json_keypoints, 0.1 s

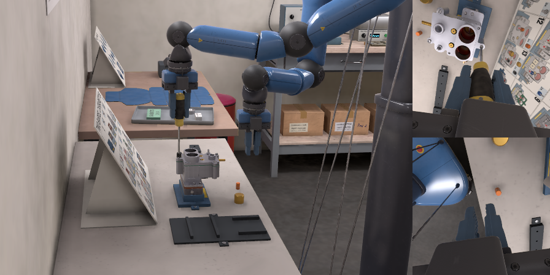R 388 -72 132, 0 -1 -100, 94 -33 0, 14. L 609 -116 260, 0 0 -100, 97 -23 0, 29. Base. Camera 1352 1521 746, -43 -85 -30, -89 45 2
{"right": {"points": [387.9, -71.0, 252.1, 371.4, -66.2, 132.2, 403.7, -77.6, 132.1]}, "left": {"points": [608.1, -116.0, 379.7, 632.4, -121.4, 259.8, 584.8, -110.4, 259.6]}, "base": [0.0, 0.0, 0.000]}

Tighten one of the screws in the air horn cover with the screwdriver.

{"right": {"points": [388.1, -71.1, 252.1, 371.6, -66.2, 132.1, 404.0, -77.6, 132.1]}, "left": {"points": [608.4, -115.9, 378.3, 617.4, -121.1, 258.4, 600.3, -110.8, 258.3]}}
